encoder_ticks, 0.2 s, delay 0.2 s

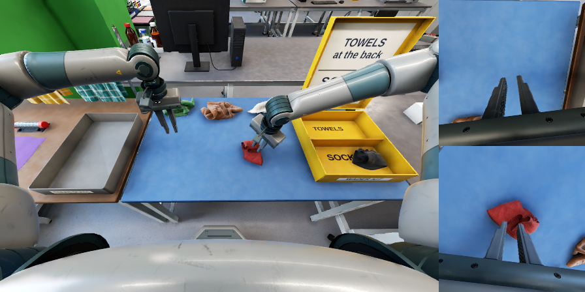R joints 103 37 -124 127 -110 62 -35, 516 -174 105, 19 2 -98, 76 63 16, 22. L joints 94 44 -93 119 -87 88 -95, 527 194 212, 0 0 -100, -17 99 0, 22. Torso joints 740. Base. Head 0 54. Camera 129 0 654, 58 0 -81, 0 -100 0
3219,2471,639,3491,799,2755,1647,22,3122,2543,992,3398,1054,3054,963,22,740,0,0,2048,2048,2666

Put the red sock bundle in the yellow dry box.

3227,2457,637,3447,862,2749,1532,22,3123,2543,992,3398,1054,3055,964,22,740,0,0,2048,2049,2666
